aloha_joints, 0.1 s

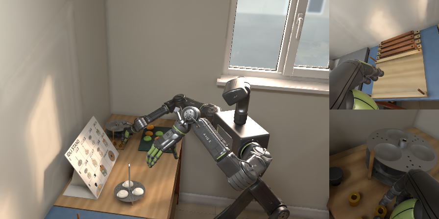R joints 68 76 -87 88 39 -64 129, 502 -585 29, 42 1 -91, 2 -100 0, 7, tips 15 30 124, 15 61 126, 6 44 70, -9 40 62, -21 40 56. L joints 114 41 -69 91 80 -103 47, 502 202 423, 0 0 -100, -100 0 0, 96, tips 15 12 123, 21 -106 124, 4 -106 125, -13 -107 122, -28 -104 102. Torso joints 396. Base. Camera 869 1217 1194, -30 -84 -45, -94 33 3
[1.992, 0.721, -1.197, 1.594, 1.405, -1.797, 0.824, 1.00, 0.015, 0.012, 0.123, 0.021, -0.106, 0.124, 0.004, -0.106, 0.125, -0.013, -0.107, 0.122, -0.028, -0.104, 0.102, 1.180, 1.328, -1.520, 1.534, 0.673, -1.120, 2.245, 0.07, 0.015, 0.030, 0.124, 0.015, 0.061, 0.126, 0.006, 0.044, 0.070, -0.009, 0.040, 0.062, -0.021, 0.040, 0.056, 0.396, 0.000, 0.000, 0.000]

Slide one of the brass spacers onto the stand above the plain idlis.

[1.992, 0.721, -1.197, 1.594, 1.405, -1.797, 0.824, 1.00, 0.015, 0.012, 0.123, 0.021, -0.106, 0.124, 0.004, -0.106, 0.125, -0.013, -0.107, 0.122, -0.028, -0.104, 0.102, 1.197, 1.342, -1.507, 1.561, 0.685, -1.137, 2.216, 0.00, 0.016, 0.036, 0.123, 0.016, 0.056, 0.124, 0.006, 0.044, 0.068, -0.010, 0.041, 0.060, -0.021, 0.040, 0.056, 0.396, 0.000, 0.000, 0.001]
